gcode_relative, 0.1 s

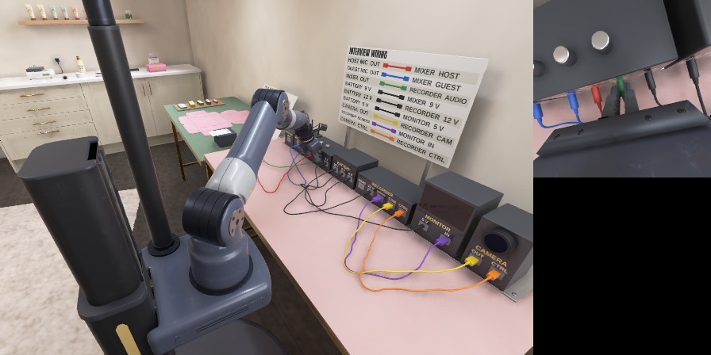R 652 411 876, 46 1 -89, 1 -100 -1, 11. Base. Camera -44 -482 1429, 38 77 -51, 89 -45 -1

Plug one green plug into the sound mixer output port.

G91 G1 X0.0 Y0.0 Z0.0 A0.0 B0.0 C0.0 S26.5
